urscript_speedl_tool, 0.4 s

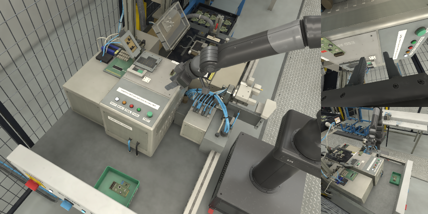R 87 729 649, -51 83 24, -42 0 -91, 42. Camera 1721, 5 81 59, 100 -6 0

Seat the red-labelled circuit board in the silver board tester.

speedl(in_tool([0.030, -0.223, -0.015, -0.02, 0.00, -0.02]), a=5)
rq_move(157)
